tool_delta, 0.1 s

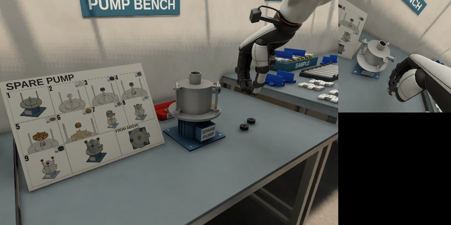R 245 207 650, 1 100 0, -23 0 97, 22, tips 21 44 176, 34 87 178, 9 87 178, -15 60 80, -31 59 72. Base. Camera 426, -1 41 91, 100 1 0

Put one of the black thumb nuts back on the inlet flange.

R520522473500500483485t502518495i498490497m500491497r500500500l501500500 B500500500
